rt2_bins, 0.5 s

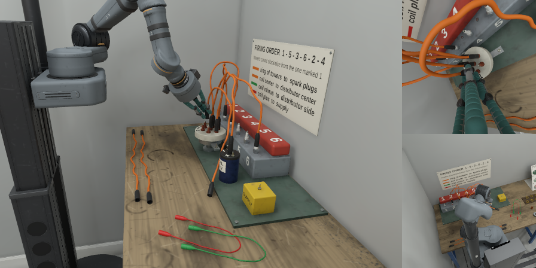R 523 9 189, 59 37 -72, 14 -92 -36, 20. Base. Camera 174 -991 515, 29 88 -37, 95 -31 3

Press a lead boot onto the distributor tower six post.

0 133 125 115 129 126 136 236 128 128 128
